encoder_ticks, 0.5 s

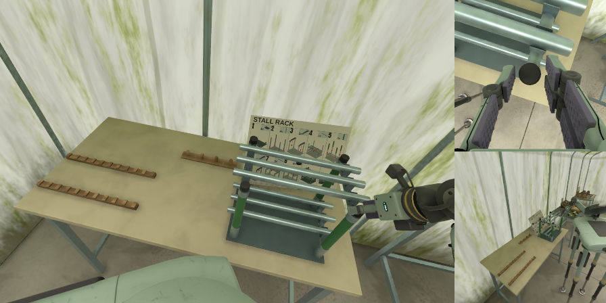R joints 31 107 -45 99 -64 103 6, 605 222 316, 10 44 -89, 98 -22 0, 37. Torso joints 569. Base. Camera 145 63 781, 28 66 -70, 94 -32 9
2398,3261,1539,3169,1319,3214,2120,37,569,0,0,2048

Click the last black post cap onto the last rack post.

2392,3277,1545,3146,1326,3224,2116,37,569,0,0,2048
